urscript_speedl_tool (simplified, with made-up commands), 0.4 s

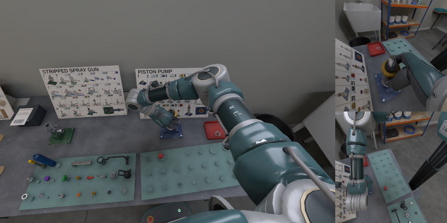R 15 638 404, 30 88 37, 77 0 -64, 37, tips 14 21 124, 25 73 125, 7 74 125, -10 40 60, -21 40 54. Base. Head -15 55. Camera 782, 0 82 57, 100 0 0

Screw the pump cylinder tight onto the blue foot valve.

speedl(in_tool([0.001, -0.006, 0.002, -1.03, 0.03, 1.88]), a=5)
rq_move(197)
set_thumb([0.000, 0.000, 0.000])
set_index([0.000, 0.000, 0.000])
set_middle([0.000, 0.000, 0.000])
set_ring([-0.001, 0.003, -0.006])
set_little([-0.001, 0.002, -0.003])
set_base([0.000, 0.000, 0.000])
set_head([0.00, 0.00])
